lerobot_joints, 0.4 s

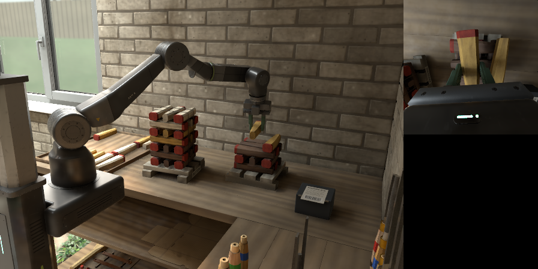R joints 30 66 29 8 76 -41, 700 -417 223, 20 4 -98, 16 -99 -1, 39. Torso joints 517. Base. Camera -689 -893 625, 84 45 -29, 48 -88 1
{"j1.pos": 30.4, "j2.pos": 66.4, "j3.pos": 28.9, "j4.pos": 7.8, "j5.pos": 76.0, "j6.pos": -41.0, "grip.pos": 36, "t1.pos": 517.2, "forward.pos": 0.0, "left.pos": 0.0, "turn_left.pos": 0.0}

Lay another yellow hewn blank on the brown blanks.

{"j1.pos": 31.4, "j2.pos": 67.8, "j3.pos": 26.6, "j4.pos": 6.3, "j5.pos": 76.1, "j6.pos": -34.1, "grip.pos": 24, "t1.pos": 517.3, "forward.pos": 0.1, "left.pos": 0.1, "turn_left.pos": 0.0}
